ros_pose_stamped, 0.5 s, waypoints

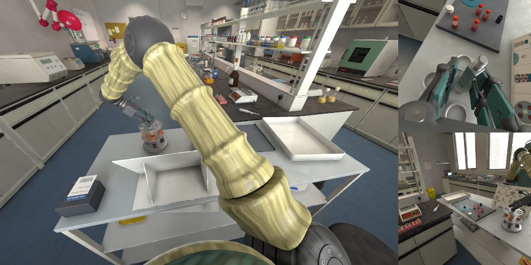R 847 -230 200, -29 -63 -72, -91 41 0, 29. Base. Head -37 36. Camera 121 -53 608, 65 -49 -59, -60 -80 0
pose: {position: {x: 0.8468, y: -0.2300, z: 0.2005}, orientation: {x: 0.502, y: -0.780, z: 0.203, w: 0.314}}
gripper: {position: 0.0292}
base: {forward: 0.0000, left: 0.0000, turn_left: 0.000}
head: {pan: -0.646, tilt: 0.627}

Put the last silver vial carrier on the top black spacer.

pose: {position: {x: 0.8462, y: -0.2296, z: 0.1996}, orientation: {x: 0.502, y: -0.780, z: 0.204, w: 0.314}}
gripper: {position: 0.0444}
base: {forward: 0.0001, left: 0.0000, turn_left: 0.000}
